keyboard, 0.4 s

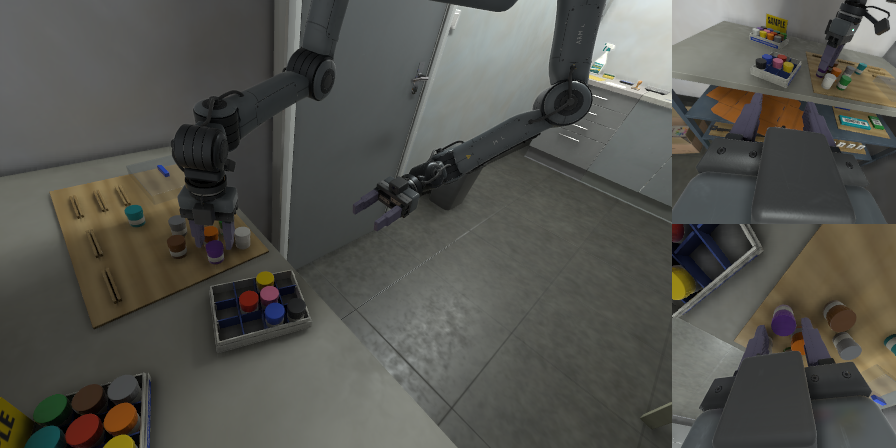R -188 469 476, 0 100 0, -100 0 -4, 49. L 134 424 559, -74 21 -64, -66 0 75, 60. Base. Camera 527, 9 63 77, 99 -14 0

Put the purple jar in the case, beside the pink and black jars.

R> a1 f5 q1 x40
